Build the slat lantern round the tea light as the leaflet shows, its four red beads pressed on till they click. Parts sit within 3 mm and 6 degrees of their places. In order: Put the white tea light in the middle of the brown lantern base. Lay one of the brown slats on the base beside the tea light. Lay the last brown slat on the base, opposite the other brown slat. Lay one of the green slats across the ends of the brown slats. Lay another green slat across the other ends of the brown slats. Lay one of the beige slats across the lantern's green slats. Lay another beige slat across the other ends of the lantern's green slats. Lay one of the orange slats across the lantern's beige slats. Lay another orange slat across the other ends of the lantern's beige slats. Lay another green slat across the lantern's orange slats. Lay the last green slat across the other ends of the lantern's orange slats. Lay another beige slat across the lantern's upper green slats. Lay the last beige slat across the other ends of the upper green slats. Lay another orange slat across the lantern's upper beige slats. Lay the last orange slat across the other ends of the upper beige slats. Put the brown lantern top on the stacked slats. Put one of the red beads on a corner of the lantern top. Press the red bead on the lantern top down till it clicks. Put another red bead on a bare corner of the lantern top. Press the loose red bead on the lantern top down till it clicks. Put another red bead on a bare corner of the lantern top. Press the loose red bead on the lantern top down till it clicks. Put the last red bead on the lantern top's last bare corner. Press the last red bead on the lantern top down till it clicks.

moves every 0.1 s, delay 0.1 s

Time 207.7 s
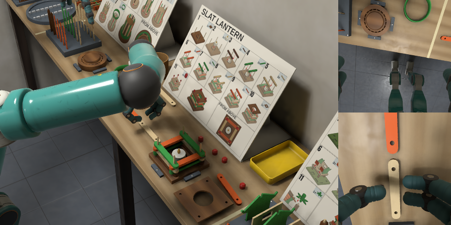C540 R477732519500600500584500555019t500481629i512517631m488517631e482649448 L424674581500600500565500424126t500575645i512426647m488426647e356636602

R499519500
R500514500
R500508500
hold
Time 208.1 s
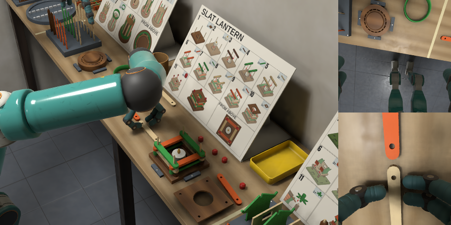C540 R477740519500600500584500555019t500481629i512517631m488517631e482652450 L424674581500600500565500424126t500575645i512426647m488426647e356636602

hold
hold
Rt500506500i500495500m500495500
hold
Ri500495500m500495500
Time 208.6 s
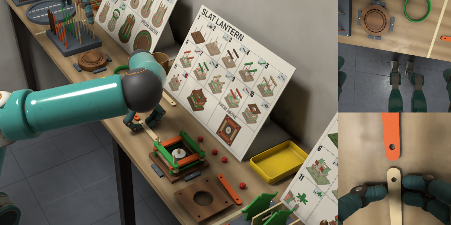C540 R477740519500600500584500555012t500485630i512514631m488514631e482652450 L424674581500600500565500424126t500575645i512426647m488426647e356636602

Rt500501500i500495500m500495500
Rt500500499i500499499m500499499
Rt500502498i500498498m500498498
hold
Rt500504498i500497499m500498499
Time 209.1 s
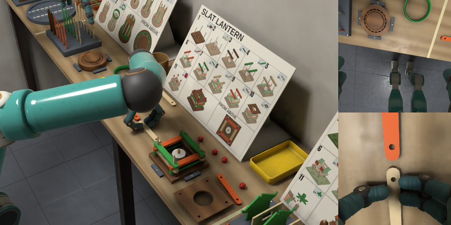C540 R477740519500600500584500555010t500485629i512513630m488513630e482652450 L424674581500600500565500424126t500575645i512426647m488426647e356636602

Rm500497499
Rt500504498
Rt500505498i500496499m500496499
R500499500
R500496500t500504498
R500487500500498500500m500497499
R500475498500496500500t500503498i500497498e497487494
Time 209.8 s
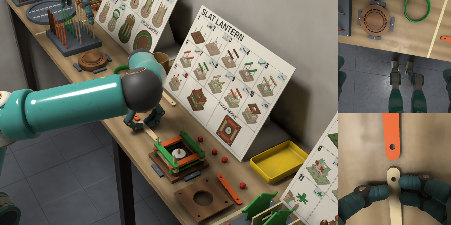C540 R477737519500600500583500556010t500486630i512513631m488513631e482651449 L424674581500600500565500424126t500575645i512426647m488426647e356636602

R502468495500488500500e496483488
R504466490500475500500
R505468487500466500500i500498499m500498499
R506471485499463500500
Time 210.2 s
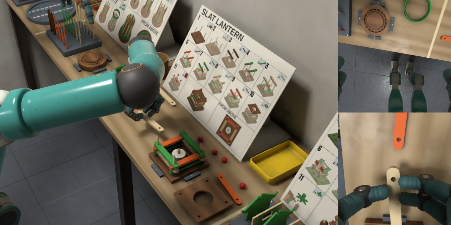C540 R479723515500600501560499580010t500485630i512513631m488512631e481645442 L424674581500600500565500424126t500575645i512426647m488426647e356636602

R507476484499463500500
R508482481500462501500e496495479
R509488478500462500500
R511494474499463500500
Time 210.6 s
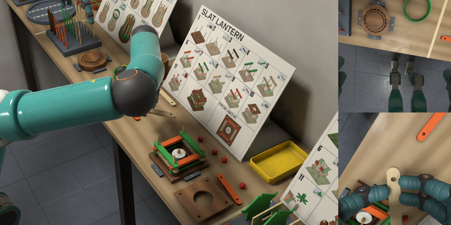C540 R482714507500600501508499600010t500485630i512513631m488513631e479643432 L424674581500600500565500424126t500575645i512426647m488426647e356636602

R512499472499463500500
R512502471500463500500
R511502475500468500500
R508502481499476500500
